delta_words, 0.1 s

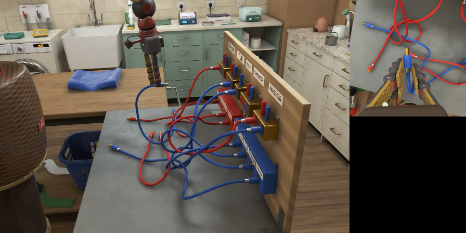R -86 419 1183, 9 99 5, 40 1 -92, 16. Base. Camera 664, -2 44 90, 100 4 0

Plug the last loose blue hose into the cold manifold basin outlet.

R right 15 up 13 near 64 tipaway 1 cw 8 close 16 B500500500
